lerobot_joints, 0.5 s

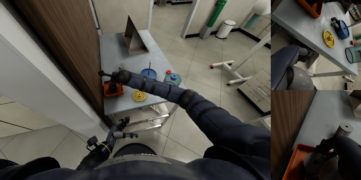R joints 52 9 -70 93 23 -70 81, 539 126 53, -2 40 -91, 100 4 0, 44, tips 15 17 124, 21 76 125, 4 77 125, -13 70 122, -28 72 109. L joints -45 24 -30 139 -6 -23 106, 260 9 55, 28 -95 -17, -84 -33 43, 96, tips 15 12 123, 21 -106 124, 4 -106 125, -13 -107 122, -28 -104 102. Torso joints 722. Camera 122 -4 573, 57 -3 -82, -6 -100 0
{"right_j1.pos": 51.9, "right_j2.pos": 9.0, "right_j3.pos": -70.2, "right_j4.pos": 92.5, "right_j5.pos": 22.9, "right_j6.pos": -69.8, "right_j7.pos": 81.0, "right_grip.pos": 46, "right_thumb_x.pos": 15.0, "right_thumb_y.pos": 16.9, "right_thumb_z.pos": 124.2, "right_index_x.pos": 20.8, "right_index_y.pos": 75.9, "right_index_z.pos": 125.4, "right_middle_x.pos": 3.7, "right_middle_y.pos": 76.6, "right_middle_z.pos": 125.2, "right_ring_x.pos": -12.6, "right_ring_y.pos": 70.1, "right_ring_z.pos": 121.8, "right_little_x.pos": -27.8, "right_little_y.pos": 71.6, "right_little_z.pos": 109.2, "left_j1.pos": -44.7, "left_j2.pos": 24.2, "left_j3.pos": -30.3, "left_j4.pos": 138.8, "left_j5.pos": -6.5, "left_j6.pos": -22.9, "left_j7.pos": 105.9, "left_grip.pos": 100, "left_thumb_x.pos": 15.0, "left_thumb_y.pos": 12.0, "left_thumb_z.pos": 123.1, "left_index_x.pos": 21.1, "left_index_y.pos": -105.6, "left_index_z.pos": 124.2, "left_middle_x.pos": 4.0, "left_middle_y.pos": -106.2, "left_middle_z.pos": 125.3, "left_ring_x.pos": -12.6, "left_ring_y.pos": -106.9, "left_ring_z.pos": 121.5, "left_little_x.pos": -28.1, "left_little_y.pos": -104.4, "left_little_z.pos": 102.2, "t1.pos": 722.0}

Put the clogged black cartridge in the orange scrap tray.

{"right_j1.pos": 54.0, "right_j2.pos": 8.9, "right_j3.pos": -69.0, "right_j4.pos": 93.8, "right_j5.pos": 25.6, "right_j6.pos": -72.3, "right_j7.pos": 80.3, "right_grip.pos": 53, "right_thumb_x.pos": 15.4, "right_thumb_y.pos": 13.0, "right_thumb_z.pos": 124.4, "right_index_x.pos": 21.0, "right_index_y.pos": 80.2, "right_index_z.pos": 125.4, "right_middle_x.pos": 3.7, "right_middle_y.pos": 80.6, "right_middle_z.pos": 125.2, "right_ring_x.pos": -12.6, "right_ring_y.pos": 74.2, "right_ring_z.pos": 121.8, "right_little_x.pos": -27.9, "right_little_y.pos": 75.7, "right_little_z.pos": 109.2, "left_j1.pos": -44.8, "left_j2.pos": 24.2, "left_j3.pos": -30.3, "left_j4.pos": 138.8, "left_j5.pos": -6.5, "left_j6.pos": -22.8, "left_j7.pos": 105.9, "left_grip.pos": 100, "left_thumb_x.pos": 15.0, "left_thumb_y.pos": 12.0, "left_thumb_z.pos": 123.1, "left_index_x.pos": 21.1, "left_index_y.pos": -105.6, "left_index_z.pos": 124.2, "left_middle_x.pos": 4.0, "left_middle_y.pos": -106.2, "left_middle_z.pos": 125.3, "left_ring_x.pos": -12.6, "left_ring_y.pos": -106.9, "left_ring_z.pos": 121.5, "left_little_x.pos": -28.2, "left_little_y.pos": -104.4, "left_little_z.pos": 102.2, "t1.pos": 722.0}
